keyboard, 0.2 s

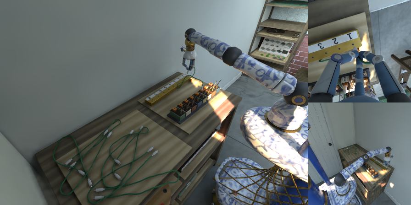R 245 579 1118, 9 99 10, 100 -9 0, 1, tips 0 -11 147, 5 3 148, -8 4 148. Base. Camera 1537, -2 63 78, 100 3 0

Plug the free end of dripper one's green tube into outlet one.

> x1
